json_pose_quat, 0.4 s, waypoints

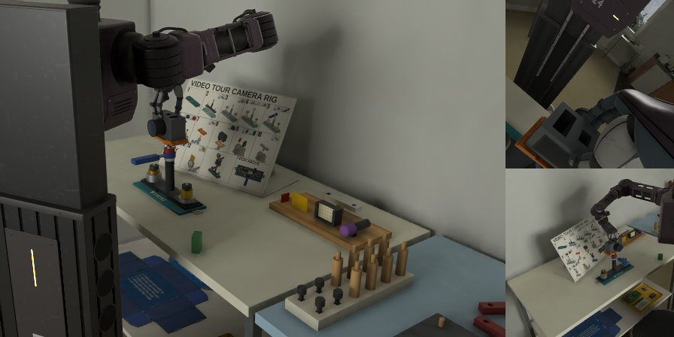R 377 -8 243, -6 -1 -100, -88 47 4, 38, tips 13 15 104, 19 66 105, 5 65 105, -9 36 47, -18 35 43. Base. Camera -939 -761 636, 88 33 -34, 37 -93 3
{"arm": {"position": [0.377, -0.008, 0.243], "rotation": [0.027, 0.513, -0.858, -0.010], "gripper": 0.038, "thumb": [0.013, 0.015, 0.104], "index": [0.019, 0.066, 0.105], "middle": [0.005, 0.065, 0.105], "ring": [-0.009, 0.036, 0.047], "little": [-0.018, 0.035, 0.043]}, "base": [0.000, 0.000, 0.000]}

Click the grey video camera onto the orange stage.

{"arm": {"position": [0.376, -0.008, 0.237], "rotation": [0.027, 0.513, -0.858, -0.009], "gripper": 0.024, "thumb": [0.015, 0.054, 0.088], "index": [0.018, 0.049, 0.102], "middle": [0.005, 0.043, 0.095], "ring": [-0.009, 0.036, 0.046]}}
